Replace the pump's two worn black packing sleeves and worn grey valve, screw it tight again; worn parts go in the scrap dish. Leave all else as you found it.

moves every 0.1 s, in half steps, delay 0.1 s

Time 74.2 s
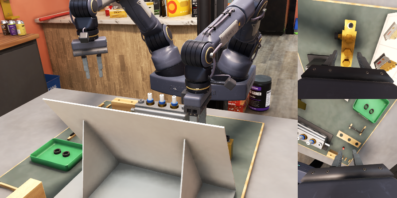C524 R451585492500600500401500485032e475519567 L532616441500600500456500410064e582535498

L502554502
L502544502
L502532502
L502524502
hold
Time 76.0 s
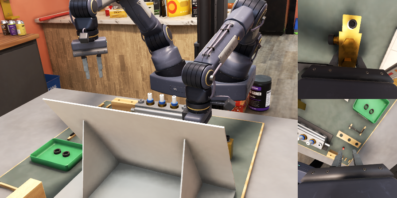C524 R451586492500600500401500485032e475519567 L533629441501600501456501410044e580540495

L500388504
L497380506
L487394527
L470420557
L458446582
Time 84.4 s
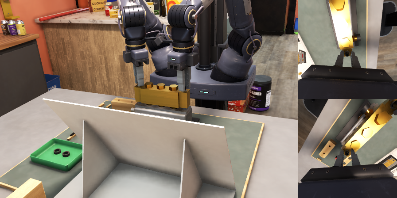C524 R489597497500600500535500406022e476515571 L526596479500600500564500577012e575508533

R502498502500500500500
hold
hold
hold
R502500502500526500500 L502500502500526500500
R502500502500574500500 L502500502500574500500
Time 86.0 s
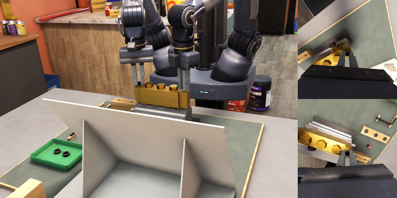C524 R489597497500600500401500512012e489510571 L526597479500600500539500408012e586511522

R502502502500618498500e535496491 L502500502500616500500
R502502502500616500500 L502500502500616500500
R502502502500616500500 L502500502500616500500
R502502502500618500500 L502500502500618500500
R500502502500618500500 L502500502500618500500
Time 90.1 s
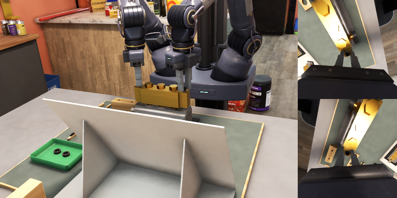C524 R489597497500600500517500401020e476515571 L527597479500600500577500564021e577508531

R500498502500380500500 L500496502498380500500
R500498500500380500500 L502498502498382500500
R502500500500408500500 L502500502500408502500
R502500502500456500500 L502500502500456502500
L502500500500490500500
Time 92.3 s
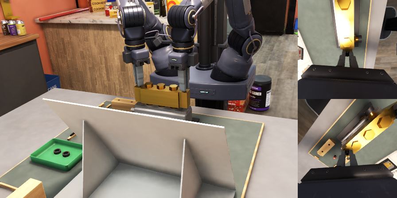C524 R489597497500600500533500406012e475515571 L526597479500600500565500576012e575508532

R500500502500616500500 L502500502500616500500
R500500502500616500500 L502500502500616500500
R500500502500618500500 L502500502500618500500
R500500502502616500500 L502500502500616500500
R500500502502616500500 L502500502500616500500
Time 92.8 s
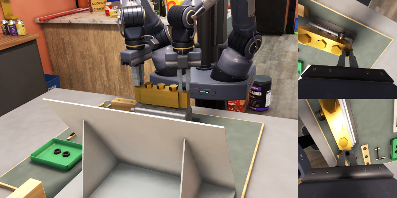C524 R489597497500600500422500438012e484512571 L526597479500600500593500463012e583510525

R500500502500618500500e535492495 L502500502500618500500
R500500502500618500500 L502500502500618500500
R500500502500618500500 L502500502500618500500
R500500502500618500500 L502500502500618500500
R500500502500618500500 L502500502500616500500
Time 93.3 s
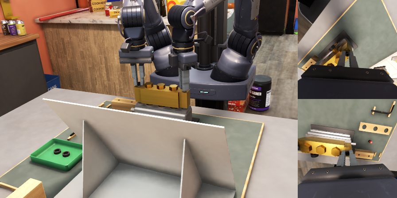C524 R489597497500600500406500533012e491510571 L526597479500600500518500402012e587511521

R500500502500620500500 L502500502500620498500
R500500502500616500500 L502500502500616498500
R500500502500618500500 L502500502500620500500
R500500502500618500500 L502500502500620500500
R500500502500616500500 L502500502500616500500
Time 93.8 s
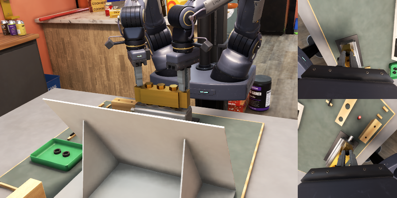C524 R488597497500600500489500599012e499509570 L526597479500600500419500441012e592514516

R500500502500620500500 L502500502500618500500
R500500502500618500500 L502500502500616500500
R500500502500590500500 L502500502500590500500
R500500502500542500500 L502500502500544500500
hold
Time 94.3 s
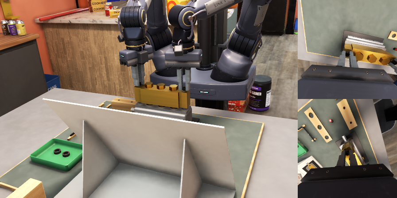C524 R489597497500600500580500560012e508509568 L526597479500600500408500539012e595518511

hold
R500500502500500500510 L502500502500498500510
R500500502500500500508 L502500502500498500508
hold
L500498502
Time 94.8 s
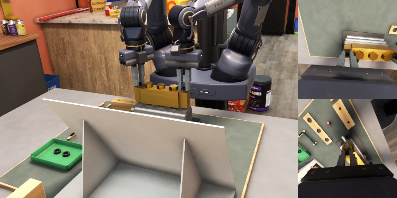C524 R489597497500600500583500555012e509509568 L527597479500600500410500544021e596518510

hold
R502498502500498500500
R502498502500490500500 L500498502500492500500
R502498502500450500500 L500498502500450500500
R500498502500406500500 L500498502500406500500
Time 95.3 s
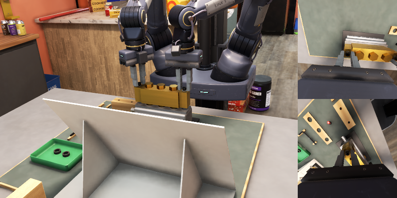C524 R489597497500600500581500558020e508509568 L527597479500600500409500542020e596518510

R500498502500384500500 L500498504500384500500
R500498502500380500500 L500498502500380500500
R500498502500380500500 L500498502500380500500
R500498502500384500500 L500498502500384500500
R502498502498384500500 L502498502500382500500
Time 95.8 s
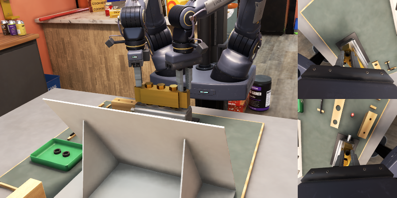C524 R488597497500600500493500600020e499509569 L526597479500600500417500444020e592514515

R502500502498384500500 L502498502500382500500
R500498504500384500500 L500500502500384500500
R500498502500380500500 L500500502500382500500
R500498500500384500500 L500498502500384500500
R502500502500384500500 L502498502500384500500
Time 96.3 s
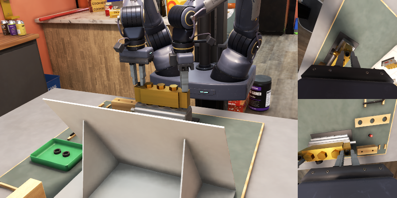C524 R488597497500600500404500526020e488510571 L526597479500600500525500403020e587511522

R502500502500384500500 L502498502500384500500
R500498502500384500500 L500498502500384500500
R500498502500382500500 L500498502500382500500
R502500502500382500500 L502500502500382500500
R502500502498384500500 L502500502500382500500
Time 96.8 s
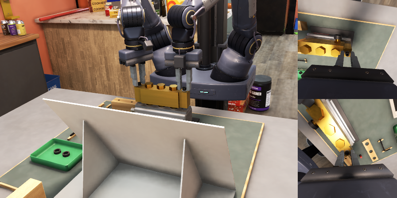C524 R488597497500600500426501433020e482512571 L526597479500600500595500470020e582509526

R500498502498384500500 L502498502500384500500
R500498502500382502500 L500496502500382500500
R502498502500382502500 L500498502500384502500
R502498502500382500500 L502500500500384500500
R502498502500382500500 L502498500500380500500
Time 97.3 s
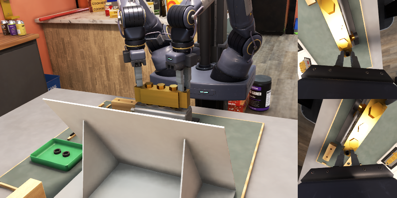C524 R489597497500600500539500408020e474516571 L526597479500600500561500579020e575508533

R500498500500382500500 L502498502498380500500
R500498502500390500500 L502498502498392500500e465502527
R502500502500430500500 L502498502500432500500
R502500502498476500500 L500498502500476500500
hold
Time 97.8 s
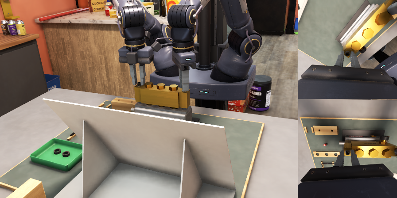C524 R488597497500600500595500470020e470519571 L526596479500600500479500598020e569508538

hold
R502498502500502500480 L502500502500502500480
hold
hold
hold
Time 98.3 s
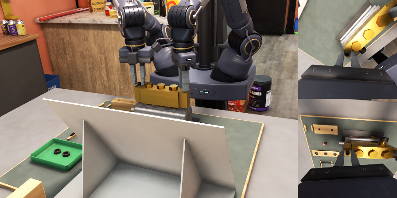C524 R488597497500600500595500469019e470519571 L526597479500600500479500598017e569508538

L502498502
hold
R500498502500508500500 L502498502500508500500
R500498502500550500500 L502498502500548500500
R500500502500594500500 L502500502500594500500
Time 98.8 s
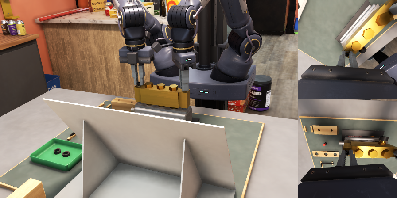C524 R489597497500600500589500455012e470518571 L526597479500600500495500600012e570508537

R500500502500614500500 L502500502500614500500
R500500502500616500500 L502500502500616500500
R500500502500616500500 L502500502500616500500
R500500502500618500500 L502500502500618500500
R500500502500620500500 L502500502500618500500
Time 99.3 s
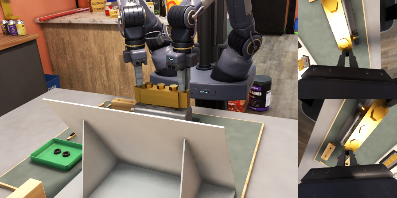C524 R489597497500600500512500401012e476515572 L526597479500600499581500559012e576508532

R500500502502618500500 L502500502500618500500
R500500502502616500500 L502500502500616500500
R500500502500620500500 L502500502500618500500
R500500502500620500500e534490497 L502500502500620498500
R500500504500620500500 L502500502500620498500
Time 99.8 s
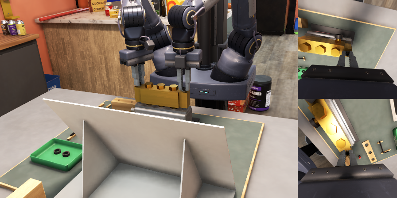C524 R489597497500600500416500446012e483512571 L526597479500600500589500454012e583509526

R500500504500620500500 L502500502500620500500
R500500504500620500500 L502500502500620500500
R500500504500618500500 L502500502500618500500
R500500504500618500500 L502500502500618500500
R500500504500618500500 L502500502500618498500
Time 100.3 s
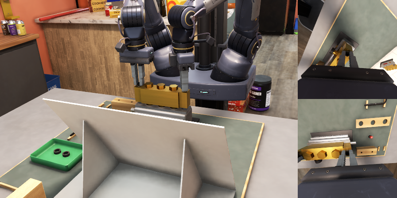C524 R488597497500600499422500563012e493509571 L526597479500600500485500401012e589512519

R502500502500616498500 L502500502500616498500
R502500502500618498500 L502500502500618500500
R502500502500618500500 L502500502500618500500
R502500502500618500500 L502500502500618500500
R502500502500618500500 L502500502500618500500
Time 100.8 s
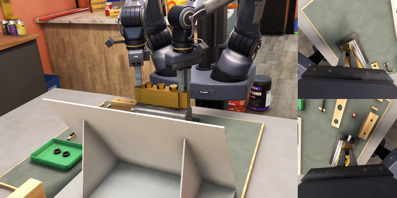C524 R488597497500600500511500599012e500509570 L526597479500600500409500459012e592515515

R502500502500618500500 L502500502500618500500
R500500502500610500500 L502500502500610500500
R500500502500570500500 L502500502500570500500
R500500502500522500500 L502500502500524500500
hold
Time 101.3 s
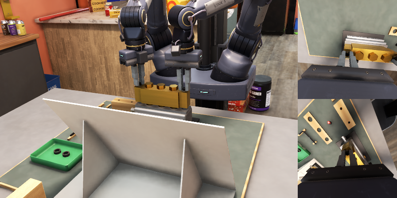C524 R488597497500600500583500556012e508509568 L526597479500600500410500544012e595518510

hold
R500500502500500500510 L502500502500498500510
R500500502500500500509 L502500502500498500508
hold
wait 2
L500498502
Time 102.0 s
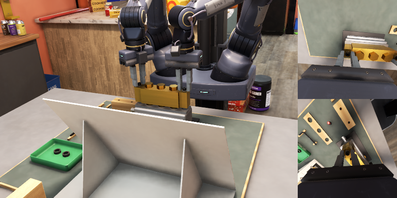C524 R488597497500600500583500556021e508509568 L527597479500600500410500544020e596518510

R502498502500492500500 L500498502500490500500
R502498502500450500500 L500498502500450500500
R500498502500406500500 L500498502500406500500
R500498502500388500500 L498498504500388500500
R500498502500382500500 L498498502500382500500
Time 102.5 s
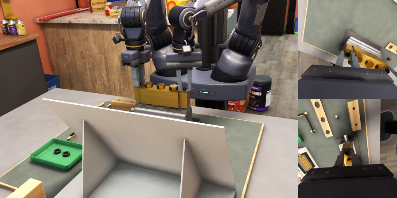C524 R489597497500600500547500588021e505509568 L527597479500600500400500497020e594517512

R500498502500382500500 L500498502500382500500
R500498502500380500500 L502498502498380500500
R502498502500384500500 L502498502498384500500
R502498502500382500500 L502498502500382500500
R500498502500382500500 L500498502500380500500
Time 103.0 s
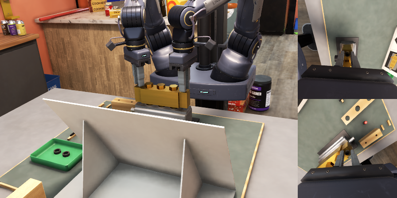C524 R489597497500600500433500574021e494509570 L527597479500600500469500405020e589513519

R500498502500382500500 L500498502500380500500
R500498502500384500500 L500498502500384500500
R502500502500382500500 L502498502500384500500
R502500502500382500500 L502500502500382500500
R502498502500380500500 L502500502500380500500
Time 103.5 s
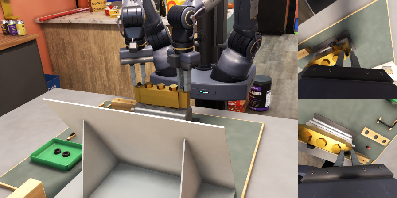C524 R489597497500600500401500483021e487511571 L527597479500600500564500423020e585511523

R500498502500382500500 L500498502500382500500
R500498502500384500500 L500498502500384500500
R502500502500382500500 L500498502500382500500
R502500502500382500500 L502498502500382500500
R500498502500382500500 L502498502498380500500
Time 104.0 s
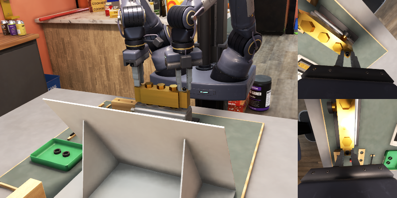C524 R489597497500600500484500401021e478514571 L526597479500600500593500536020e579509529

R500498500498384500500 L502498502498384500500
R502498502498382500500 L502498502500384500500
R502498502500382500500 L502500500500382500500
R502498502500380502500 L500500500500380500500
R500500502500390500500 L500498502498390500500
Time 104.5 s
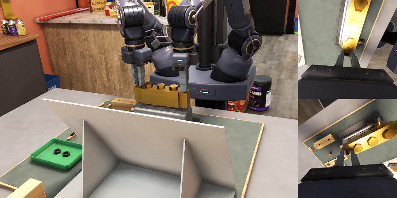C524 R488597497500600500574500433021e472517571 L527597479500600500520500598020e573508534

R502500502500430500500 L502498502498430500500
hold
hold
hold
R500498502500500500479 L502498502500500500480
hold
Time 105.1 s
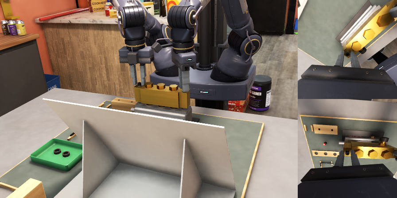C524 R488597497500600500595500470021e470519571 L526597479500600500479500598020e570508537

hold
hold
hold
hold
R500498502500508500500 L500498502500508500500
R500500502500550500500 L500498502500550500500
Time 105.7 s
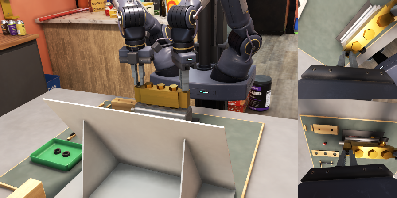C524 R489597497500600500595500469011e470519571 L526597479500600500479500598012e570508537

R500500502500594500500 L502500502500594500500
R500500502500616500500 L502500502500616502500
R500500502500616500500 L502500502502616500500
R500500502500620500500 L502500502502618500500
R500500502500618500500 L502500502500616500500
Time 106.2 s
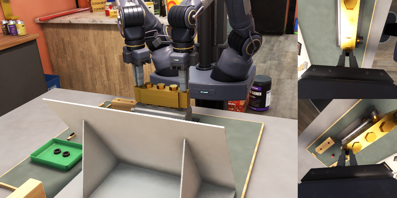C524 R489597497500600500543500410011e474516571 L526597479500600500557500582012e575508533

R500500502500618500500 L502500502500618500500
R500500502502618500500 L502500502500618500500
R500500502502618500500 L502500502500618500500
R500500502502618500500 L502500502500620500500
R500500502500616500500 L502500502500616498500
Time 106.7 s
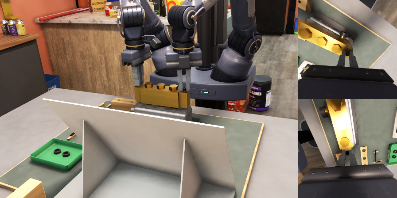C524 R489597497501600500437500422011e481513571 L526597479500600500599500485012e582509527

R500500502500618500500e535490495 L502500502500618498500
R500500502500620500500 L502500502500618500500
R500500502502618500500 L502500502500616500500
R500500502502616500500 L502500502500618498500
R500500502500618500500 L502500502500620498500
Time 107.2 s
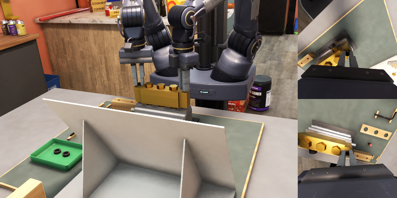C524 R489597497501600500405501533011e491510571 L526597479500600500519500402012e588512520

R500500502500620502500 L502500502500618500500
R500500502500616502500 L502500502500616500500
R500500502500618500500 L502500502500618500500
R500500502500620500500 L502500502500620500500
R500500502500618500500 L502500502500618500500
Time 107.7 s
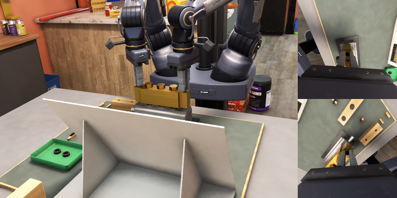C524 R489597497500600500488500599011e500509570 L526597479500600500420500440012e592515515

R500500502500620500500 L502500500500620500500
R500500502502618500500 L502500500500618500500
R500500502502610500500 L502500500500610500500
R500500502500568500500 L502500500500568500500
R500500502500524502500 L502500500500522500500
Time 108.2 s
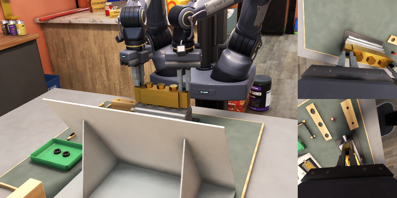C524 R489597497501600500577500564011e507509568 L526597479500600500406500534012e595518510

hold
L502500500500500500500
hold
hold
R500500502500498500510 L502500500500498500510
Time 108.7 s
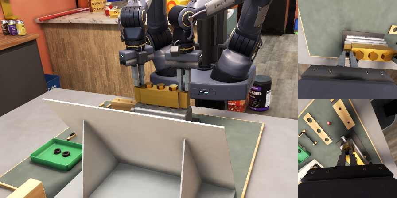C524 R489597497500600500583500556011e508509567 L526597479500600500410500544012e596519510

R500500502500498500509 L502500500500498500509
hold
hold
R502498502500492500500 L500498504500490500500
R502498502500452500500 L500496504498450500500
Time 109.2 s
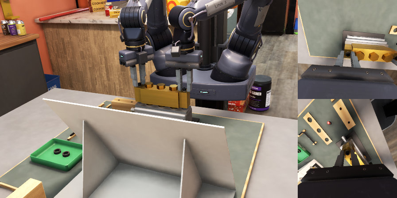C524 R488597497500600500582500557020e508509567 L527597478500600500410500543021e596519510

R500498502498406500500 L498496504498406500500
R500498502498386500500 L498498502500386500500
R500498502500382500500 L500500502500382500500
R500498502500382500500 L502498502500382500500
R500498502500382500500 L500498502500382500500
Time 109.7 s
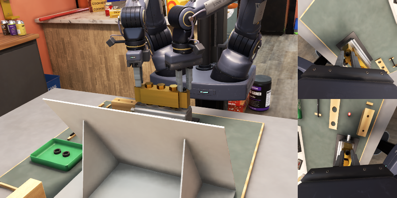C524 R488597497500600500505500600020e501509569 L527597479500600500411500455021e593516514

R502498502500380500500 L500498502500380500500
R502498502500382500500 L500498502500382500500
R500498502500384500500 L502498502500384500500
R500500502500382500500 L502498502500380500500
R500500502500380500500 L500498502500380500500
